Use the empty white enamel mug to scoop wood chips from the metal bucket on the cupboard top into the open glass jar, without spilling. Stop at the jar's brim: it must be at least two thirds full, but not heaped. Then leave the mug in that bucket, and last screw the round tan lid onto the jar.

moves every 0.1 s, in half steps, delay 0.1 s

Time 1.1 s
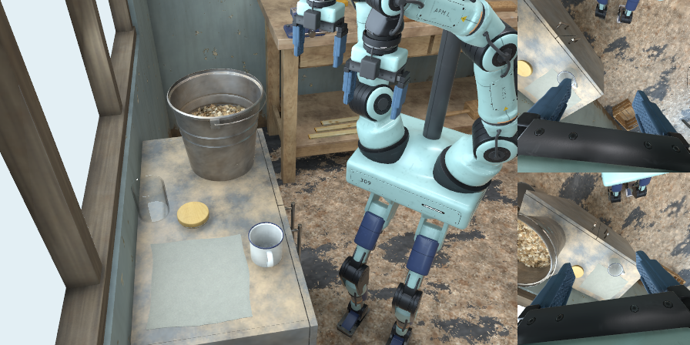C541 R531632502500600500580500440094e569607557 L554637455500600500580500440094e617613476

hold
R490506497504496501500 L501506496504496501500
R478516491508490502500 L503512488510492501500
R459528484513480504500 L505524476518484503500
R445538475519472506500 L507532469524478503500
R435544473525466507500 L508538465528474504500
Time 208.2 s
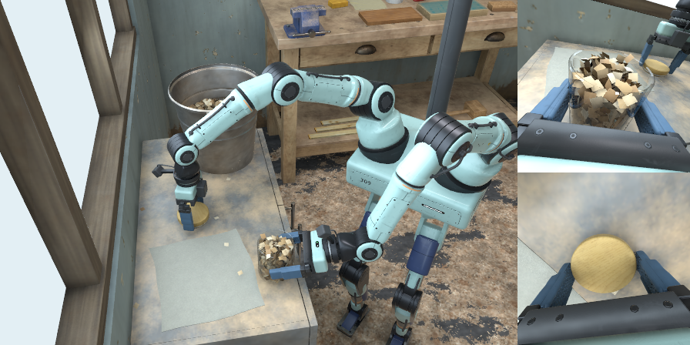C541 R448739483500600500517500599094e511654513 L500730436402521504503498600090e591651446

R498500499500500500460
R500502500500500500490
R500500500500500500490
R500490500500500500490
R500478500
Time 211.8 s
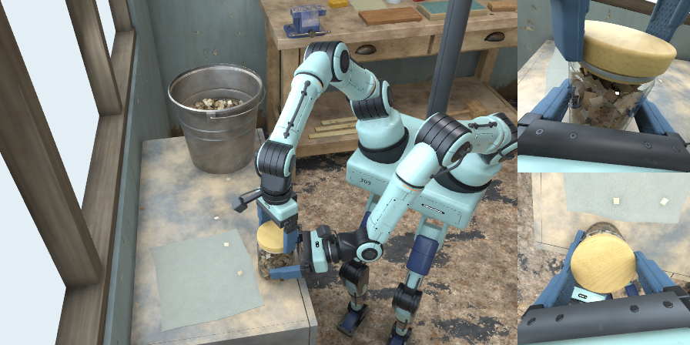C541 R504713436500600500445500584088e536633500 L500729436402521504503498600090e591651446

R498516499
R500514500
R500510500
hold
R499504502
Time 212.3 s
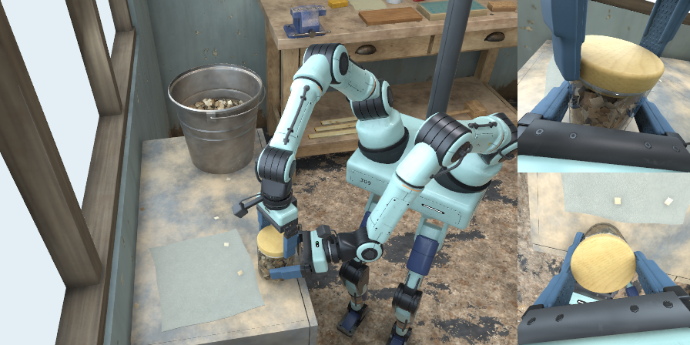C541 R504715436500600500445500584088e536634500 L500729436402521504504498600090e591651446

hold
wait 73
R499504502500514500500e508498494
R499506502500534500500
R502506501500560500500
R501506502500582500500
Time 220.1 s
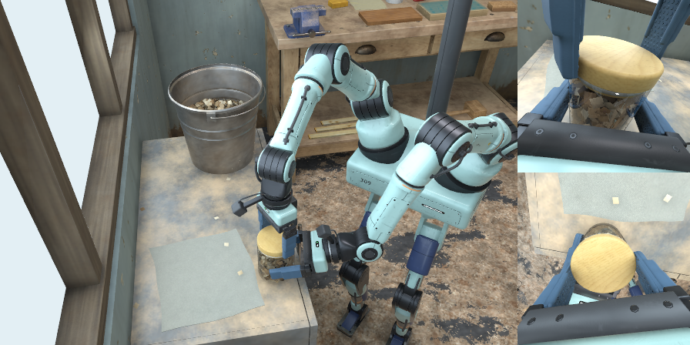C541 R504715436500600500456500590088e537633499 L500729436402521504504498600090e591651446

R501506502501594498500
R499506502501600498500
R499506502502600499500
R501506502502600501500
R501506504502600501500
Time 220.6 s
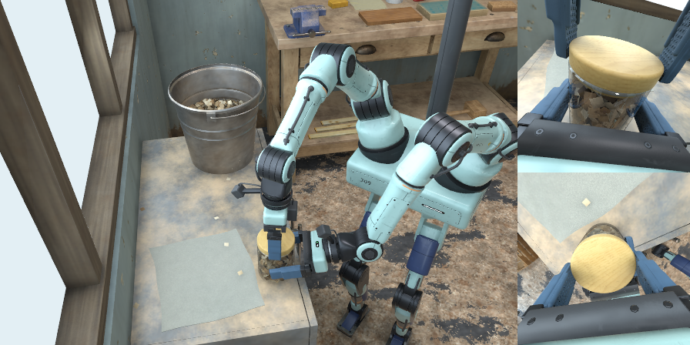C541 R504715436500600499521501598088e540633497 L500729436402521504504498600090e591651446

R501506504500600500500e521498485
R501506504501600498500
R501506504502600499500
R501506504502600499500
R501506504502600499500
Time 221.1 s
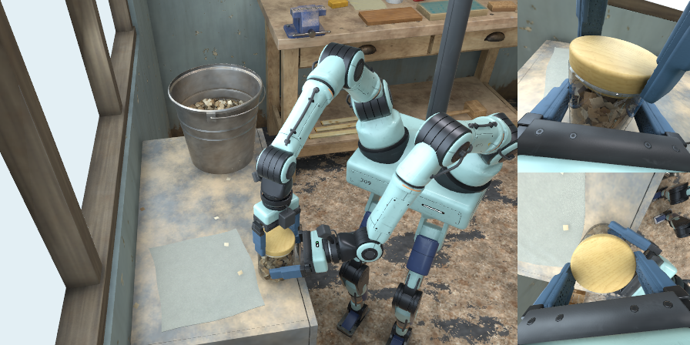C541 R504715436500600499588501548088e545633494 L500729436402521504504499600090e591651446

R501506504500600500500
R503506505502600501500
R503506505502600499500e524502482
R503506505501600498500
R503506505501600498500
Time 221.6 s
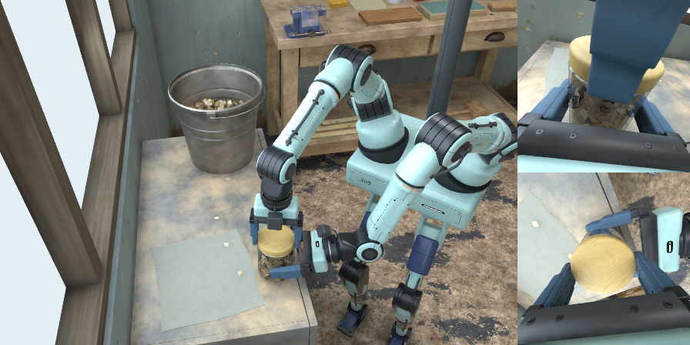C541 R504715436499600499598501479088e548633492 L500729436402521504504499600090e591651446

R503506505502600499500
R503506503502600499500
R503506503502600499500
R505506504501600498500e527510481
R505506504501600498500
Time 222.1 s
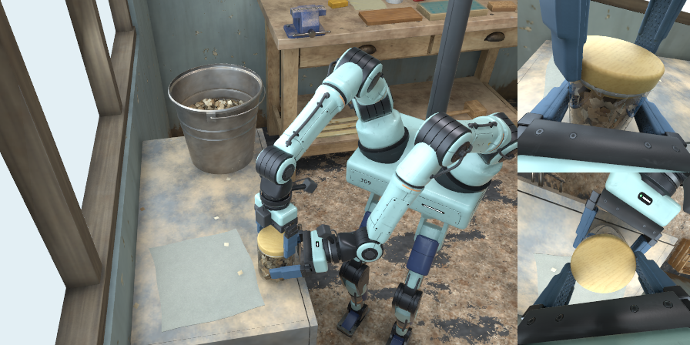C541 R504715436499600500548500412088e553634487 L500729436402521504504498600090e591651446

R505506504501600498500
R506506502502600499500
R504506501502600499500
R504506501501598498500
R504504501500598500500
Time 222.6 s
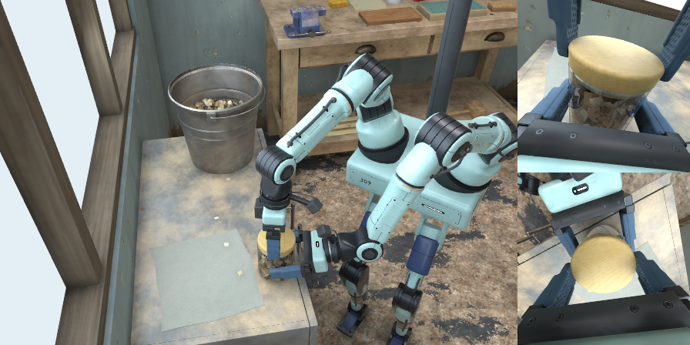C541 R504715436499600500479500402088e557637484 L500729436402521504504498600090e591651446

R504504501500600500500
R504504499501600498500e523518478
R504504501501600498500
R504504499500598500500
R504504499500594500500 L499502498500498500500
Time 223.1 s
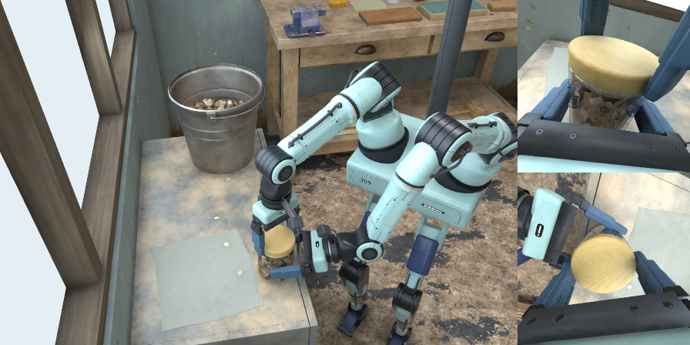C541 R504715436500600500416500446088e562640480 L500730436402521504504498600090e591651446

R502504499500564500500
R502504499501532498500
hold
hold
hold
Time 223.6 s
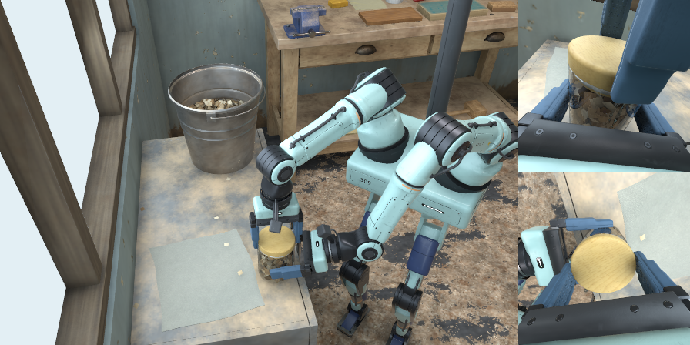C541 R504715436500600500401500487088e564642479 L500730436402521504503498600090e591651446

hold
hold
hold
hold
hold
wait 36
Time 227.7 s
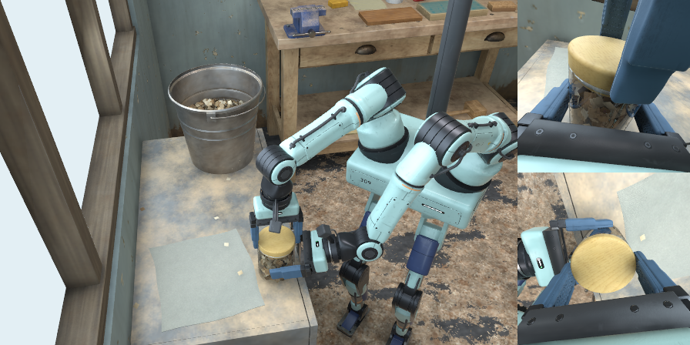C541 R504715436500600500401500487088e564642479 L500730436402521503503498600090e591651446

hold
hold
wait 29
R502506501500510500500
R502508501500518500500
R502510501500524500500
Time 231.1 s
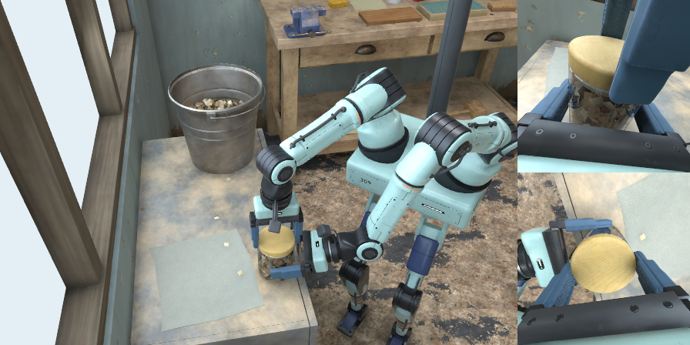C541 R504716436500600500400499490088e564642479 L500730436402521503503498600090e591651446

R502512499501526498500
R502514499501526498500
R502512499501528498500
hold
hold
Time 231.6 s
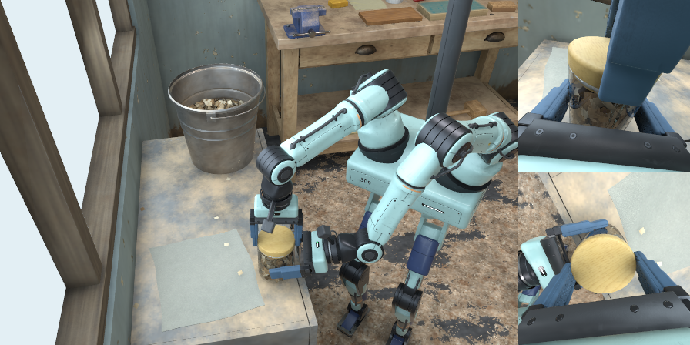C541 R504716436499600500400499507088e565642478 L500730436402521506506498600090e591651446

R502508501
R502504501
hold
hold
hold
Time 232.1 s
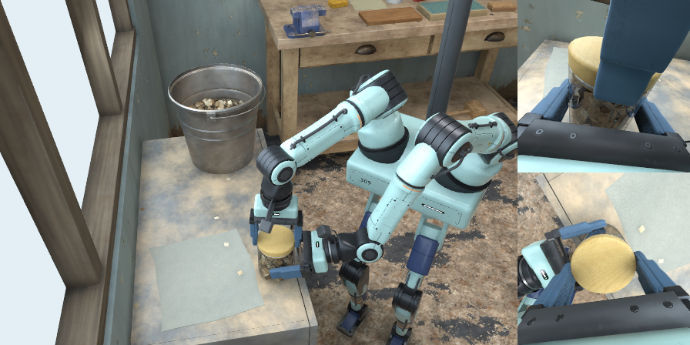C541 R504716436499600500400499510088e565643478 L500730436402521505505498600090e591651446

hold
hold
hold
hold
hold
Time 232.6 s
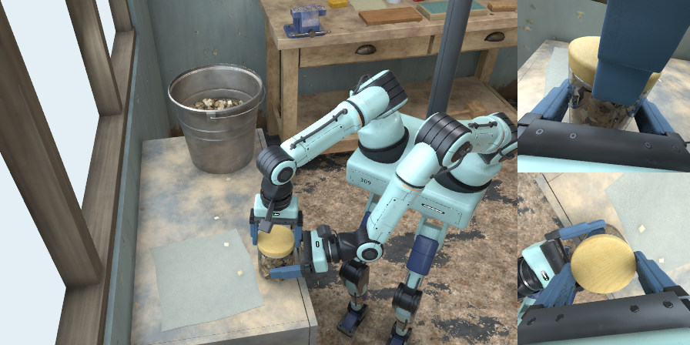C541 R504716436499600500401499511088e565643478 L500730436402521504504498600090e591651446

hold
hold
hold
hold
hold
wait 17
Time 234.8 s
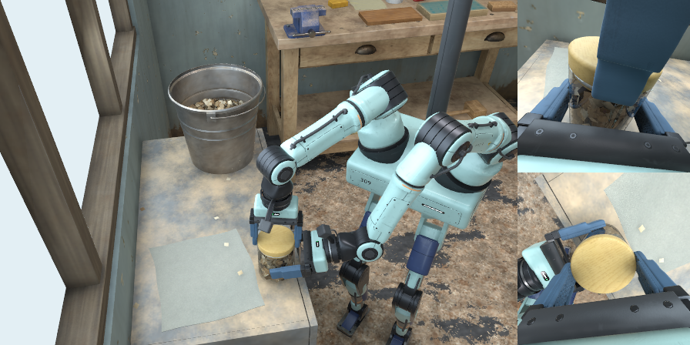C541 R504716436499600500401499511088e565643478 L500730436402521504504498600090e591651446

hold
hold
hold
hold
hold
hold
hold
hold
hold
L499502498
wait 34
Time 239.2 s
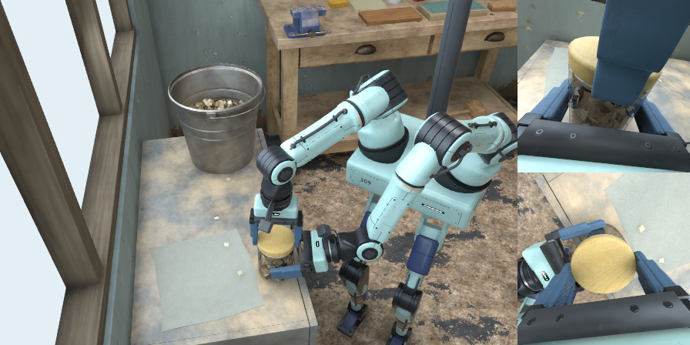C541 R504716436499600500401499511088e565643478 L500730436402521504504498600090e591651446

hold
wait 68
R502502501
R502502501501502498510
hold
hold
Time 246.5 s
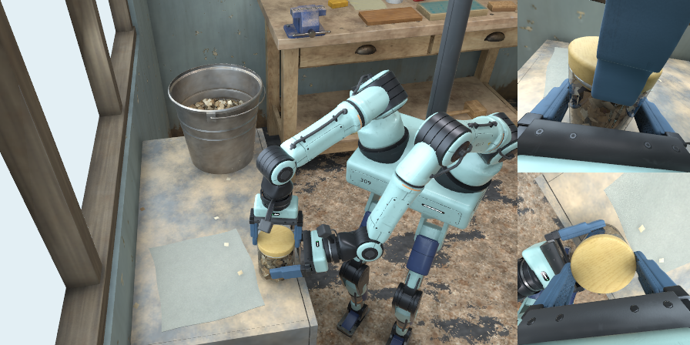C541 R504716436500600500401500511093e565643478 L500730436402521504503498600090e591651446

R501500498500500500500
R501498498 L499504498501500498510
R500486500
R498470499500498500500 L501500498500500500500
R500448500500484500500 L511496499
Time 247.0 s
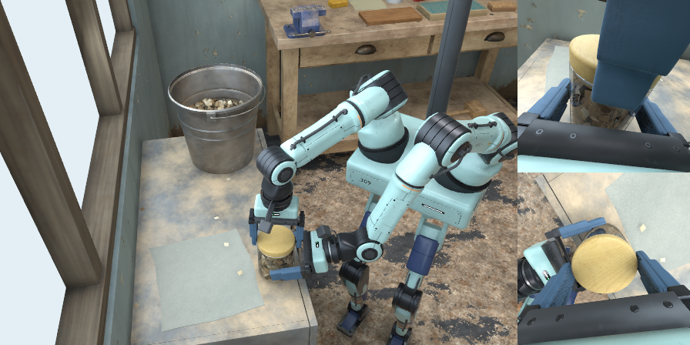C541 R504715436500600500401500511094e565642478 L500730436403522504503498600094e591651446

R500438500500464500500e495480515 L525492499
R500450500500430500500e492480519 L540490499
R500476500500400500500 L552488499
R500496500500380500500 L566486494500498500500e529470494
R500500500500374500500 L577484485500496500500e534466491
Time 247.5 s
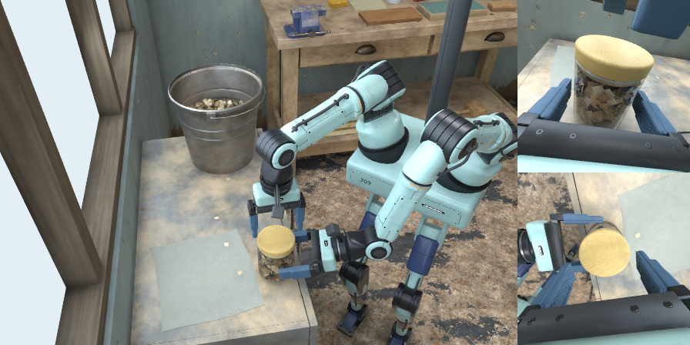C541 R504705436500600500404500473094e563638481 L507729436402522503503498600094e594648445

R500500500500374500500 L588482476500492500500
R500500500500374500500 L596484466500486500500
R500502500502374501500 L600482458500482500500
R500502500502374501500 L601484453500482500500
R500500500500374500500e480490517 L603484447500482500500
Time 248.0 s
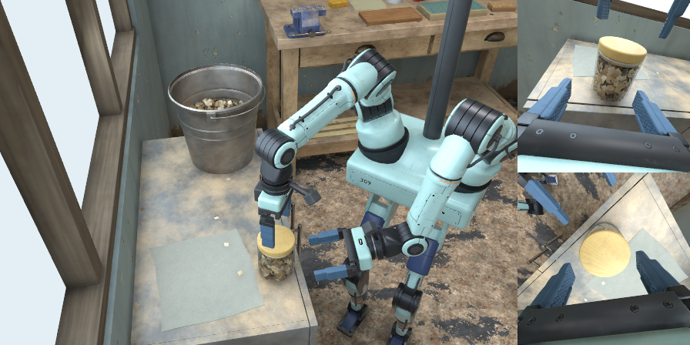C541 R504705436500600500472500404094e558634486 L527725430403522495495498600094e604640442

R500500500501374498500 L603486441500482500500
R502500501501374498500 L600488438500482500500e553482484
R500500500500374500500 L599488433499482502500e551486484
R500500500500374500500 L597490431500480500500e551488484
R500500500500374500500 L595490432500480500500e553488484
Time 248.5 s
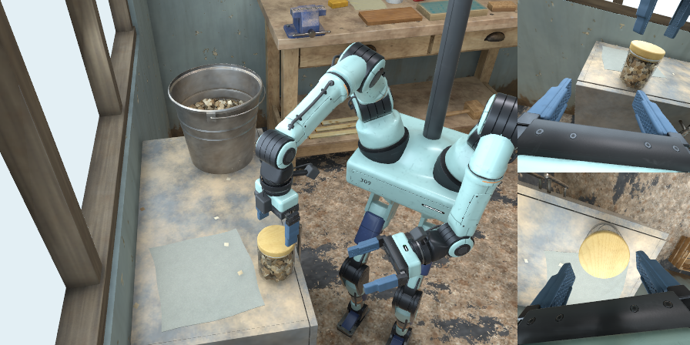C541 R504705436500600500573500432094e552631492 L553721415404522480479498598094e620634437

R500500500500374500500 L581490443500484500500e545490488
R500500500500374500500 L565492457500488500500e534494491
R500500500500372500500 L538496476e520498495
R500500500501372498500
R500502500501374498500
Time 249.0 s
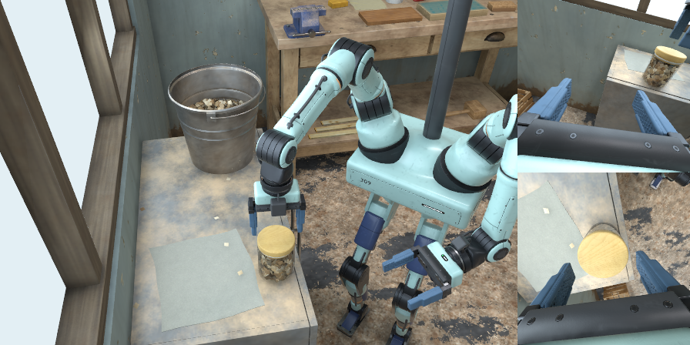C541 R504705436500600500596500527094e547630496 L569719405407522470469498595094e627633436

R500498500502380501500
R505492504503410511500
R510488507504442522500
R516482509504466530500
R516480511505474533500
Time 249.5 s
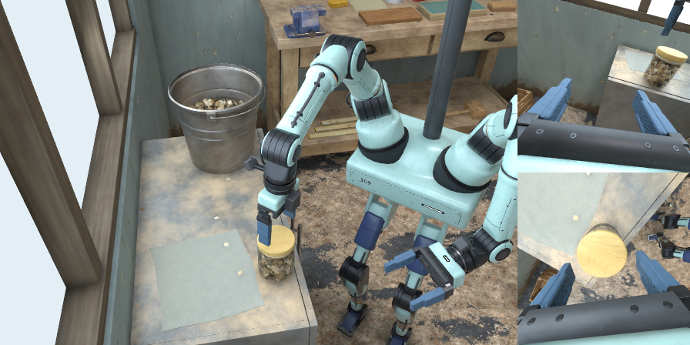C541 R505704437491600501553504585094e548626500 L568719404407522470469498595094e627633436

R514478508504474535500
R512478508503474532500
R514482508503474532500e546470522
R514484508503476532500
R517492507505474533500
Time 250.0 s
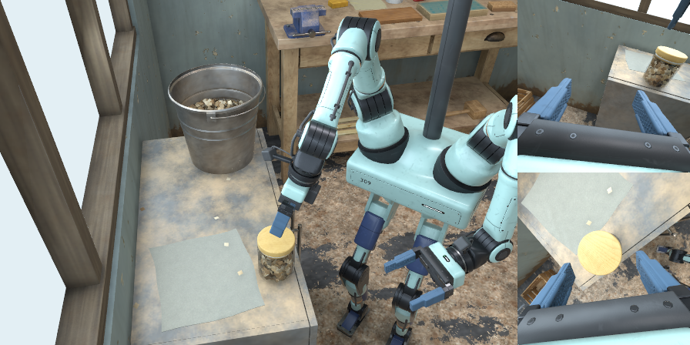C541 R508699439465594499532513594094e558619505 L568719405407522470469498595094e627633436

R515496506505474533500
R516506509505474533500
R517514507504474535500
R519524508505474533500
R521530506505474533500
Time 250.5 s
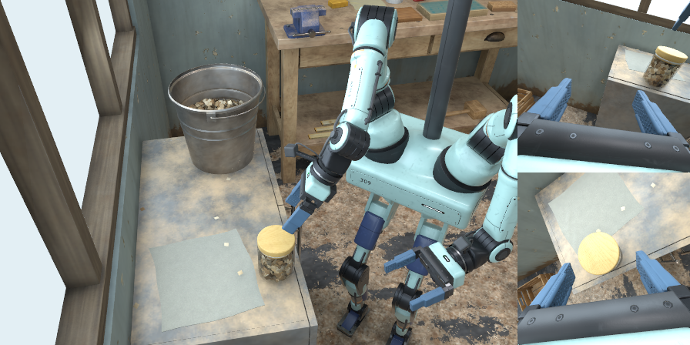C541 R512700441443582492507515599094e568615507 L568719405407522470469498595094e627633436

R519534506503474532500
R519538506503474532500
R513542504503474532500
R508544500505474533500
R499548496505474533500
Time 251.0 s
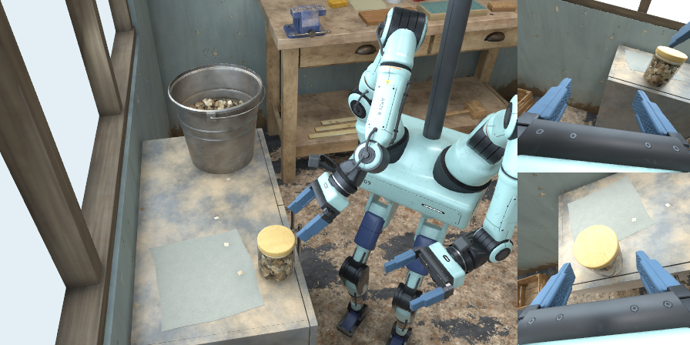C541 R516707442428567481486512598094e581617503 L568719405407522470469498595094e627633436

R493550496505474533500
R487552496505474533500
R485552494504476530500e536574440
R490538493501482519500e506546460
Re497520480
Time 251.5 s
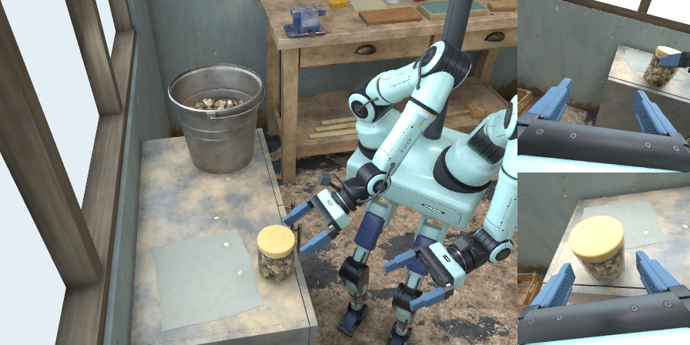C541 R514719441418547468464501593094e601634488 L569719405407522470469498595094e627633436

hold
hold
hold
hold
R500500500
hold
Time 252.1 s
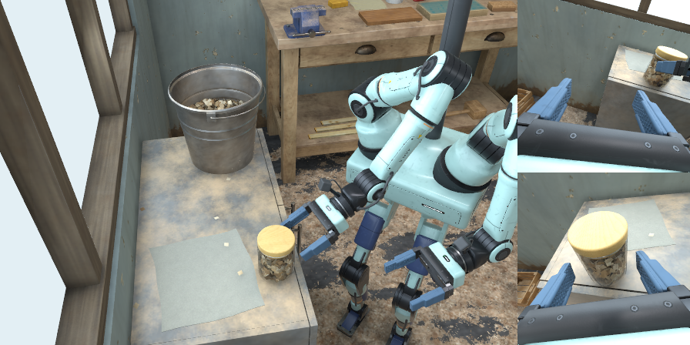C541 R514721440418544464460500592094e601636485 L568719405407522470469498595094e627633435

hold
hold
hold
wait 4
R491506495
R481512492
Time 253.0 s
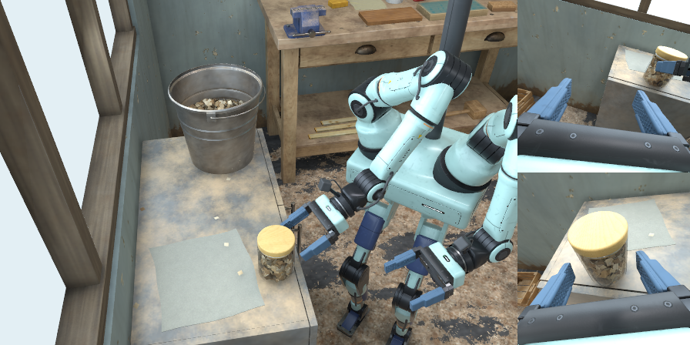C541 R514721440418544464460500592094e600636485 L568719405407522470469498595094e627633435

R470520487
R465526484499502502500
R463524483
R465522484
R470516487
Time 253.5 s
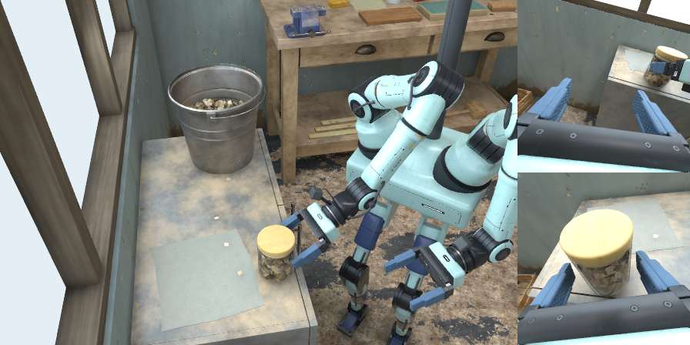C541 R507726437417543465461500592094e595641480 L568719405407522470469498595094e627633435

R476514491
R481510492
R485508494
hold
hold
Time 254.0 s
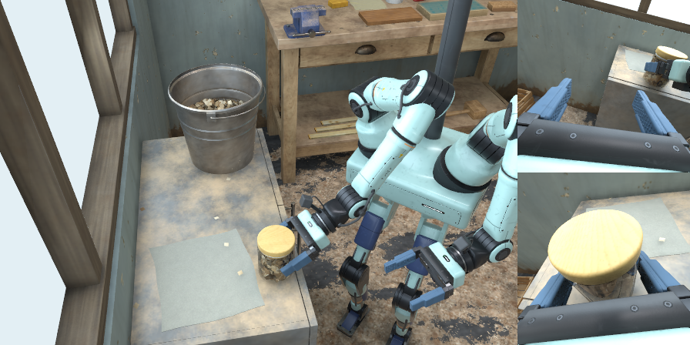C541 R502729435417543465461500592094e590644477 L568719405407522470469498595094e627633435

hold
R501498498500500500460
R500500500500500500460
R500500500500500500460
R500500500500500500490
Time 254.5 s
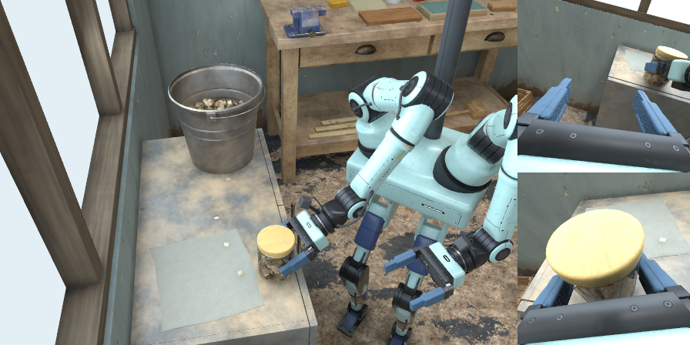C541 R501729435417543465461500592090e590644477 L568719405407522470469498595094e627633435

R500498500501500498490
R498490499500500500490
R495478503
R490460505
R481448513500502500500e499468525
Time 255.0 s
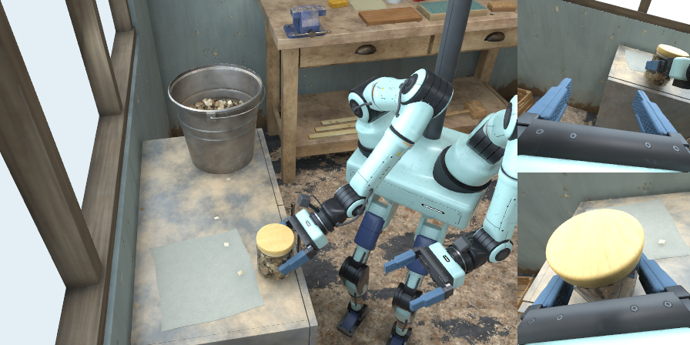C541 R501727435417544465461500592090e590643478 L568719404407522470469498595094e627633435

R458446529500510500500e492472521
R432456549500518500500e483484509
R414470560499526502500
R406482566499528502500
R403486567499528502500
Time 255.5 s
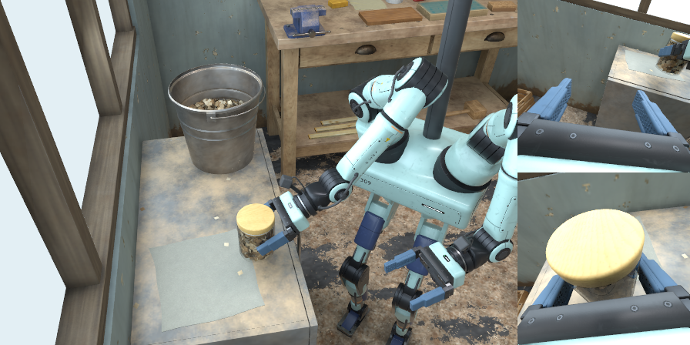C541 R485717445413544477475500597090e585638480 L568719404407522470469498595094e627633436

R403484569499528502500
R400484571500526500500e453522484
R400486571500526500500
R400492571500524500500
R400498571499524502500
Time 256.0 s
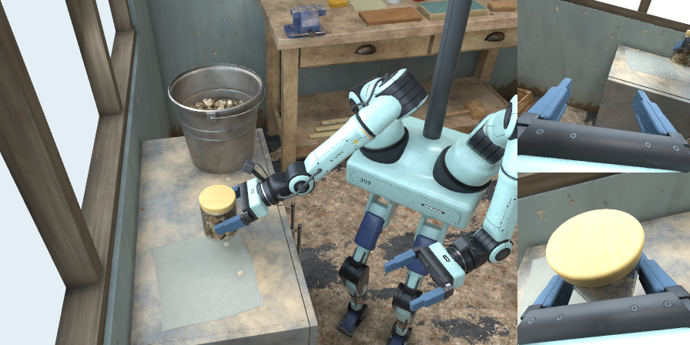C541 R462715461410544496496500600090e573643476 L568719404407522470469498595094e627633436

R400504571499520502500
R403508567499518502500e428542491
R408512565500516500500e426540497
R414514558500514500500e429542500
R422514554500510500500e426530510
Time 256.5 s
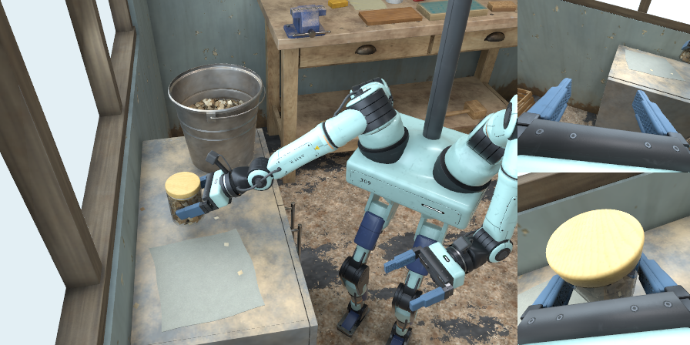C541 R439717477411544509511500599090e556653475 L568719405407522470469498595094e627633436

R427514549499508502500
R430520546499506502500
R436526542
R448532535500502500500
R464532525
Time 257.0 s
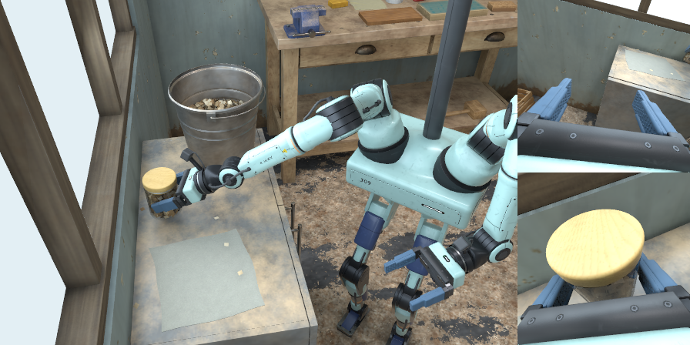C541 R423723488411544514515500599090e539658479 L568719405407522470469498595094e627633436

R480528513
R490522507
R495514503
R497512503
hold
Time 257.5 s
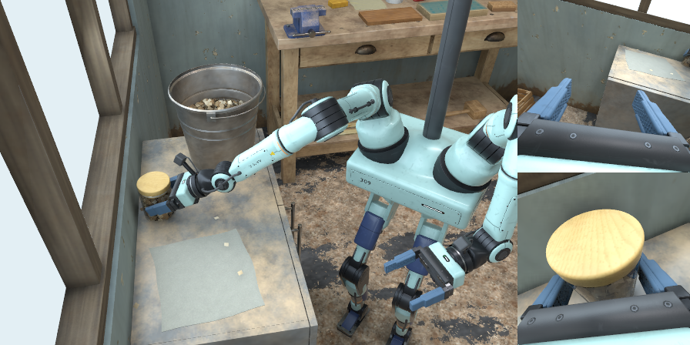C541 R420728490411544514515500599090e534660482 L568719405407522470469498595094e627633436

hold
R501498498
hold
hold
hold
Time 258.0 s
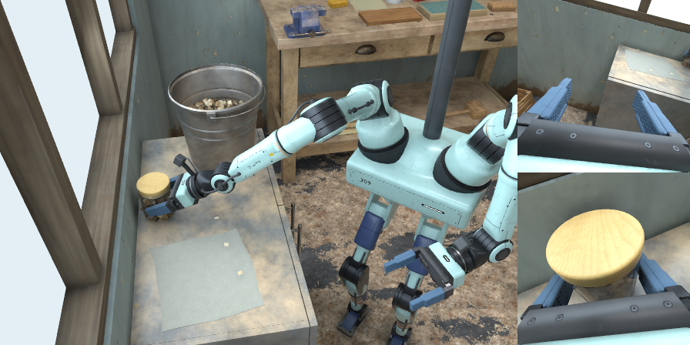C541 R420729490411544514515500599090e534661482 L568719405407522470469498595094e627633436

hold
hold
hold
hold
hold
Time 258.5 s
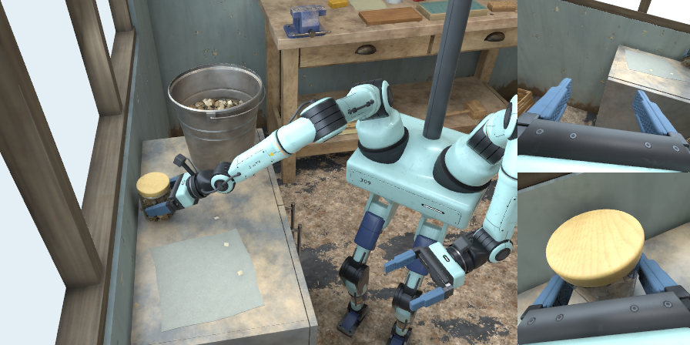C541 R420729490411544514515500599090e534661482 L568719405407522470469498595094e627633436

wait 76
R500500500500500500510
hold
hold
hold
R502500499
R513496498
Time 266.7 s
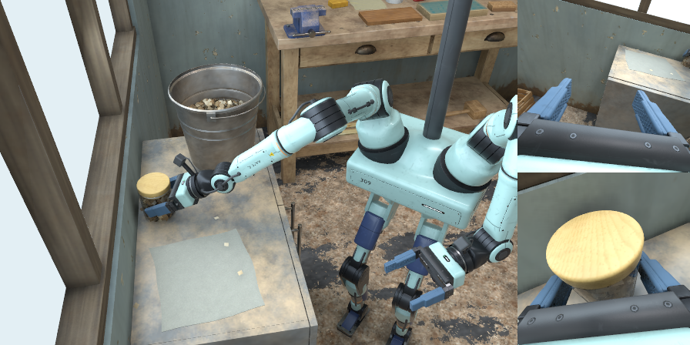C541 R420729490411544514515500599094e534661482 L568719405407522470469498595094e627633436

R524490497
R537482494
R546476493
R557468490e555464485
R565462490e565462484
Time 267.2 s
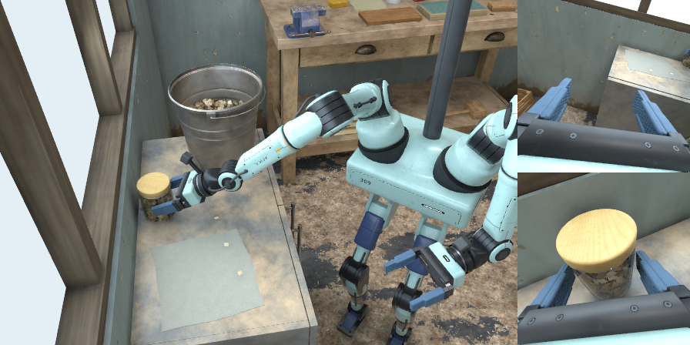C541 R427725488411544513515500599094e541654481 L568719405407522470469498595094e627633436

R574452488e577456487
R579444488e584452491
R581438488e595456490
R579436488e600468488
R565444490e592484485
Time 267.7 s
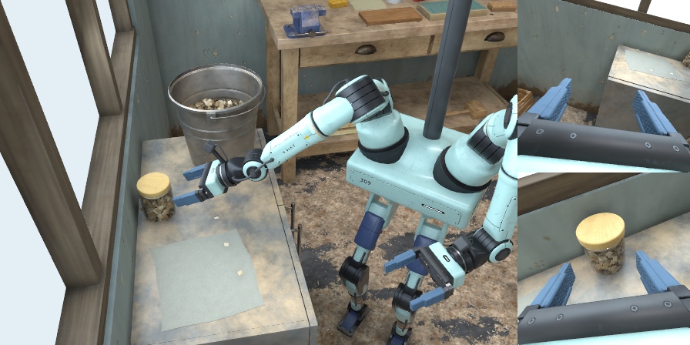C541 R445713486411544513515500599094e560643479 L568719405407522470469499595094e627633436

R550458492e578502483
R528478496e548510487
Re523508492
Re505506497
Re501502498
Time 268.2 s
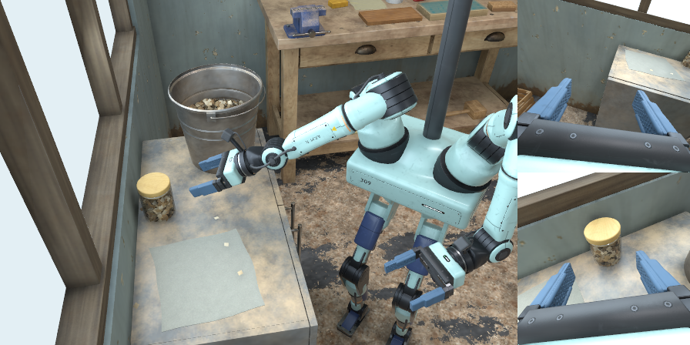C541 R453706484411544514515500599094e570643477 L569719405407522470469498595094e627633436

R500500500e501502498
Re501500498
Re500500500
Re500500500
Re500500500
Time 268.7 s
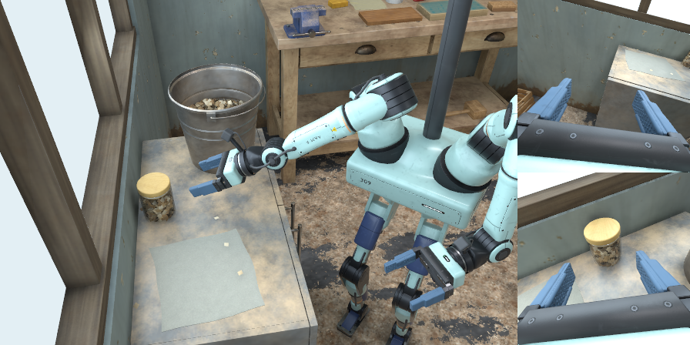C541 R453706484411544514515500599094e570643477 L568719405407522470469498595094e627633436

Re500500500
hold
hold
hold
hold
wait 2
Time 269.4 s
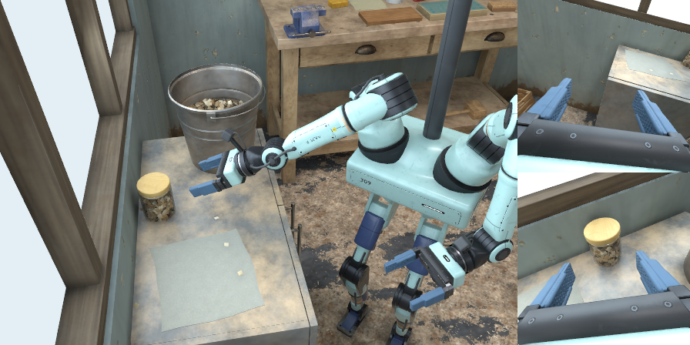C541 R453706484411544514515500599094e570643477 L568719405407522470469498595094e627633436

hold
hold
hold
hold
hold
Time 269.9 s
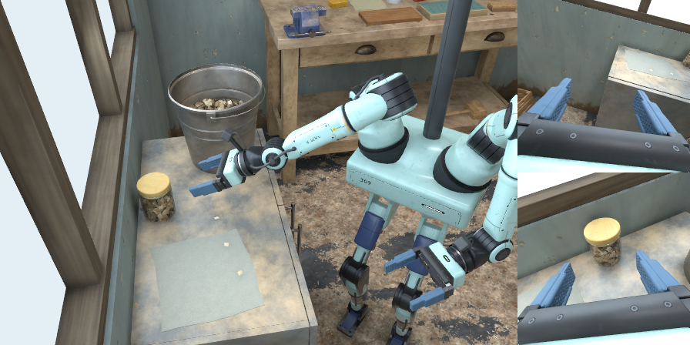C541 R453706484411544514515500599094e570643477 L568719405407522470469498595094e627633436

hold
hold
hold
hold
hold
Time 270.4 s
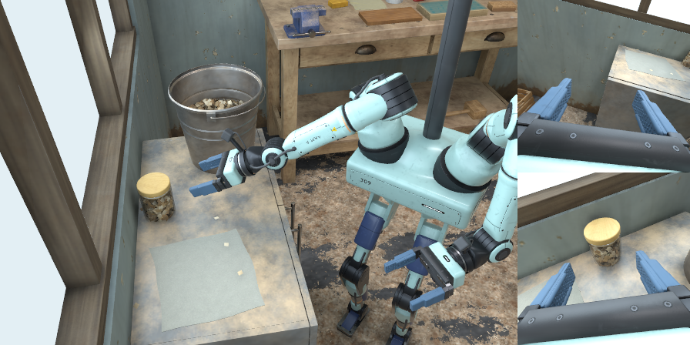C541 R453706484411544514515500599094e570643477 L568719405407522470469498595094e627633436

done
